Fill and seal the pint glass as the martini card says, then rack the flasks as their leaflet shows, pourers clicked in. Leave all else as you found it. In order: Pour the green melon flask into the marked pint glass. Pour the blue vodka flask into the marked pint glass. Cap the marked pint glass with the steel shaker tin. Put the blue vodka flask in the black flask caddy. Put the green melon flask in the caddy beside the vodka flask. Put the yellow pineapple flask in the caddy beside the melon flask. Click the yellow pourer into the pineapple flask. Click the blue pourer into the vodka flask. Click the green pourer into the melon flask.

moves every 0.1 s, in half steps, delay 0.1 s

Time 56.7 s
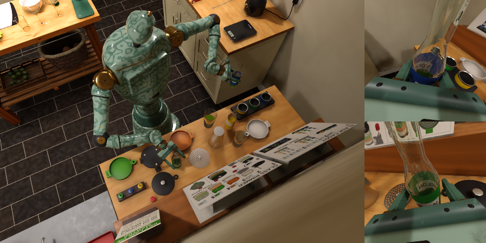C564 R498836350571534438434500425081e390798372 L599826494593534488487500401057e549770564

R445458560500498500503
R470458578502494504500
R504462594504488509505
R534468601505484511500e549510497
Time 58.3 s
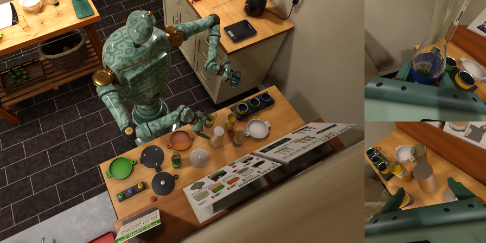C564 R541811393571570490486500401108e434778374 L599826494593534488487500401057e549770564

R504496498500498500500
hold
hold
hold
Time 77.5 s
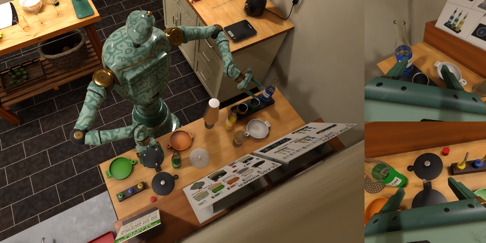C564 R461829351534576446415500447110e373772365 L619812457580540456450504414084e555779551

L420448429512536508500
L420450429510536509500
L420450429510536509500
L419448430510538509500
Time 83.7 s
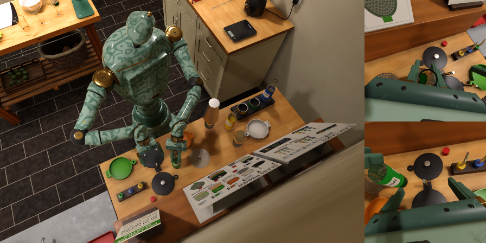C564 R461829351534577446415500447110e373772365 L491817345492571430401500512027e520783452

L499468503
L500482500
hold
hold
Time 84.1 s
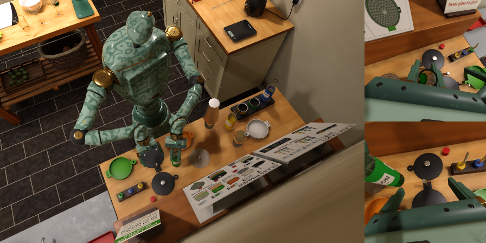C564 R461829351534577446415500447110e373772365 L491810345492571430401500512027e521780451

hold
hold
hold
L499496503
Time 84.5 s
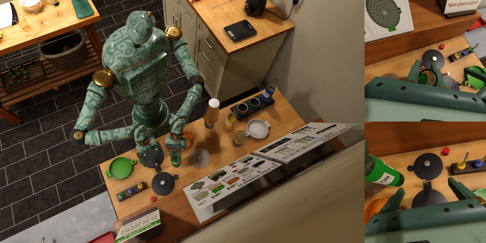C564 R461829351534577446415500447110e373772365 L491810345492571430401500512027e521780451

hold
L499496503
hold
hold
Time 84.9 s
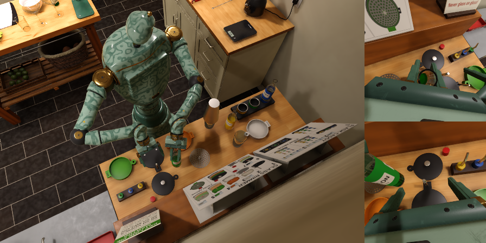C564 R461829351534577446415500447110e373772365 L491810345492571430401500512027e521780451

L510488509500498500500
L524474516500494500500
L547456528500490500500
L564442538500488500500
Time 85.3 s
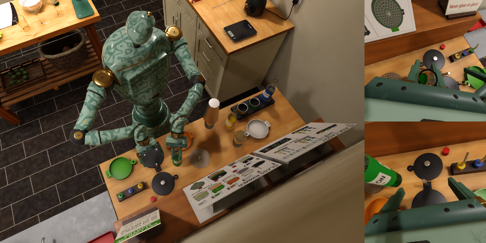C564 R461829351534577446415500447110e373772365 L493807346493571430400500510027e523779452

L574434543500486500500
L577432544500486500500
L577430544499486498500
L577430544499484498500
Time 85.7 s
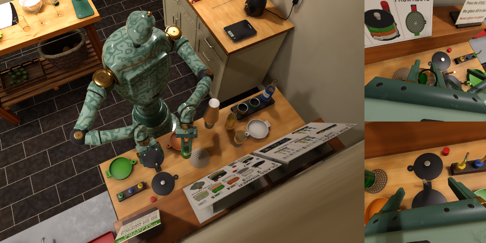C564 R461829351534576446416500447110e373772365 L508795355500571430400499500027e535774459

L578430546502484499500
L578430546500484500500
L578432546500484500500
L577436550500484500500
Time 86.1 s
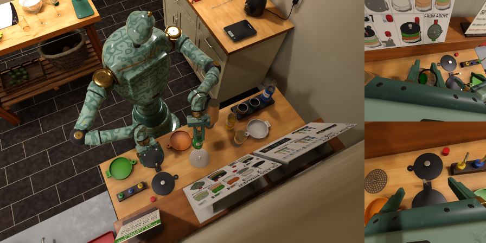C564 R461829351534577446416500447110e373772365 L523782363507571430401500490027e545766467

L580440556500482500500
L581444564499480498500
L578454567499480498500
L578460572500480500500
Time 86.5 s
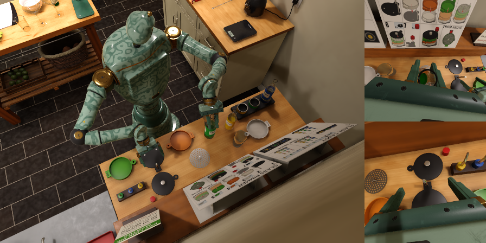C564 R461829351534577446416500447110e373772365 L542768376517571432403500475027e553760476

L578466578500478500500
L577472580500478500500
L576476583500478500500
L577478585500476500500
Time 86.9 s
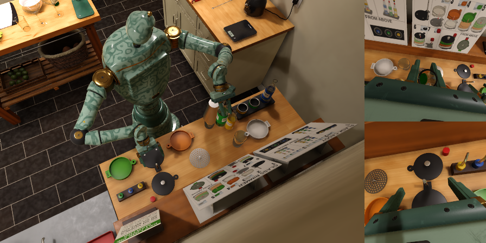C564 R461829351534577446416500447110e373772365 L557761390527571435407500462027e560756490

L574478584500476500500
L574480584502476499500
L574490584502476499500
L577504585500474500500
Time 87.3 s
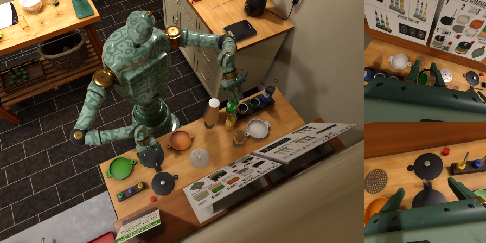C564 R461829351534577446416500447110e373772365 L575757410538571441416500445027e564754505

L574526579500472500500
L568546569500470500500
L558568556500472500500
L549584545502474499500
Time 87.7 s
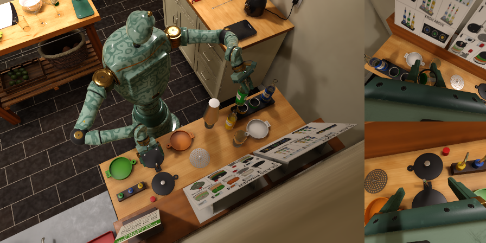C564 R461829351534576446416500447110e373772365 L590761425548571449427500431027e565757518

L543592536502474499500
L537594530501474502500
L531594528501476502500
L529588527502478499500
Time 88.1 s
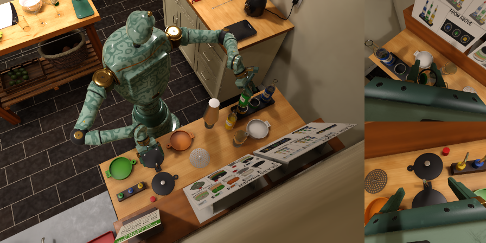C564 R461829351534577446415500447110e373772365 L602783434559571461444500417027e564765525

L522566521502484499500
L514542514501490502500
L505518507
hold
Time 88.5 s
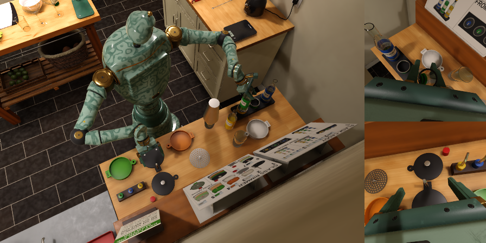C564 R461829351534577446415500447110e373772365 L607797438563571468455500411027e564771527

hold
hold
hold
hold
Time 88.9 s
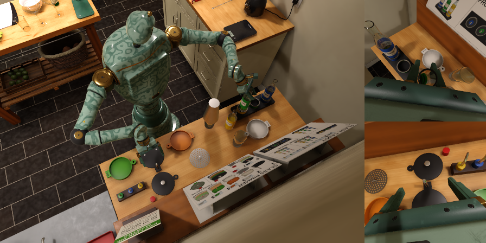C564 R461829351534576446415500447110e373772365 L608799439563571469456500410027e564771527

hold
hold
hold
L504496505
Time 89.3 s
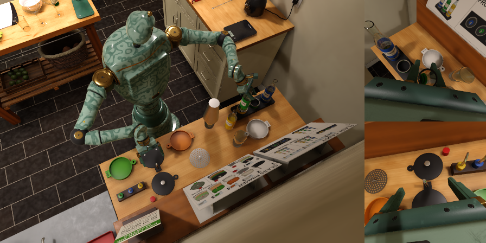C564 R461829351534577446415500447110e373772365 L608799439563571469456500410027e564771527

L513496510
L528496521
L541498531501498502500
L556498540
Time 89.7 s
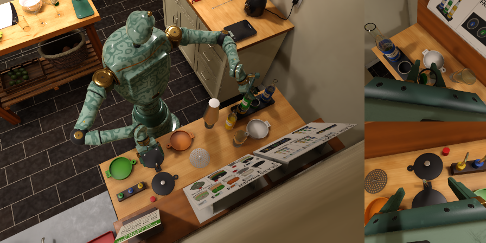C564 R461829351534577446415500447110e373772365 L611799441563571469456500410027e563770529

L562498544501500502500
L562498544
L553498539501500502500
L534510525
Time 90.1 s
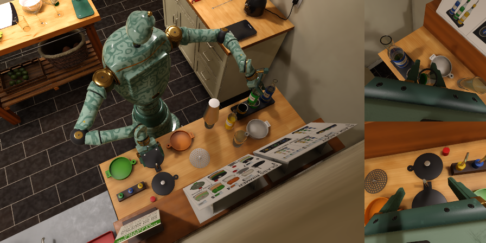C564 R461829351534577446415500447110e373772365 L623799448562572469456500410027e563770533

L516522513
L505528507
L499528503
L496520502
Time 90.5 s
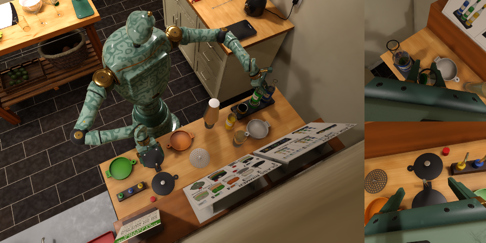C564 R461829351534577446415500447110e373772365 L630803453562572469456500410027e562771534

L496514502
L496508502
hold
hold
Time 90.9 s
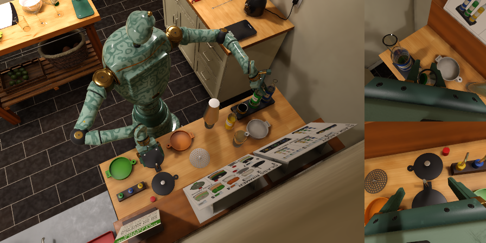C564 R461829351534577446415500447110e373772365 L630808453562572470456500410027e562772534

hold
L496502500
L496510500
L498518501
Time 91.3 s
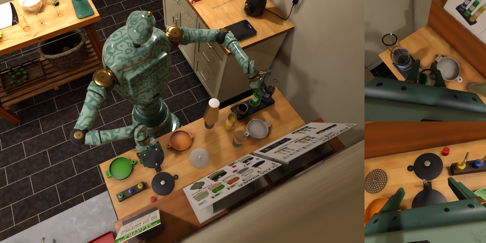C564 R461829351534577446415500447110e373772365 L630808453562572470456500410027e562772534

L498522501
L496520502
L496514502
hold
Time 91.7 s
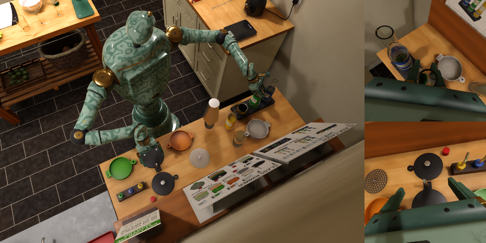C564 R461829351534577446415500447110e373772365 L630813453562572470456500410027e562774534

L497506499501500502526
hold
L498504501
hold
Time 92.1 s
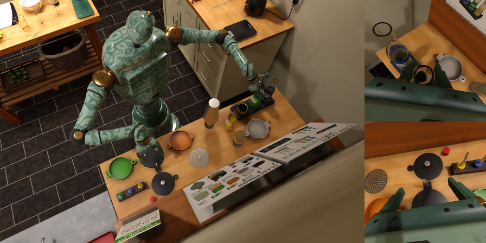C564 R461829351534576445415500447110e373772365 L630814453562572470456500410048e562774534

hold
hold
hold
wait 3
L501500502
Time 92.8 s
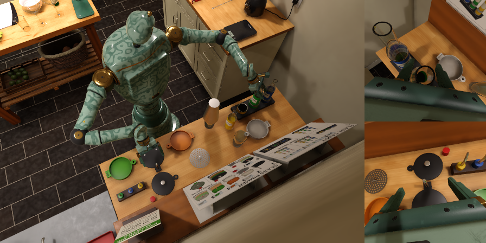C564 R461829351534576446415500447110e373772365 L630814453562573470456500410053e562774534

hold
hold
hold
L489484505
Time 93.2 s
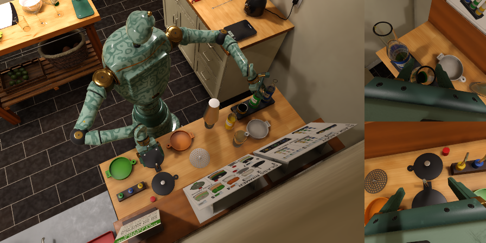C564 R461829351534576446415500447110e373772365 L630815453562573470456500410053e562774534

L478468509
L462444518
L447426522500504500504
L438416508500512500500
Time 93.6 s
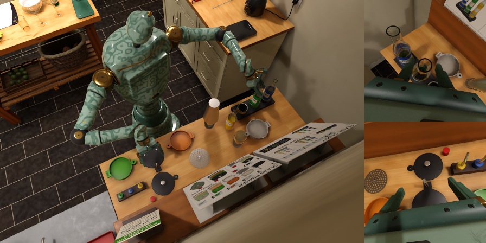C564 R461829351534577446415500447110e373772365 L624806456562572469456500410053e561771538

L436414488501522502506
L437414468501530502500
L437420457503536503505
L436436451503540503500
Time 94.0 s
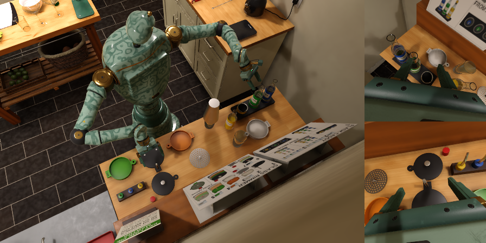C564 R461829351534576445415500447110e373772365 L612790454557572461443500418062e561766543

L437456453501540502505
L437480453501538502500
L435506454501538502504
L435536454501540502500
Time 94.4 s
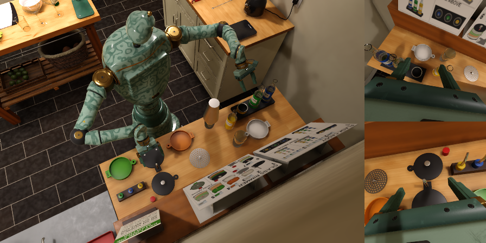C564 R461829351534576445415500447110e373772365 L596780442541574446420501440076e562764539

L433560454501540502505e500516494
L437572459501538502500
L441576462501536502500
L455560471501526502500
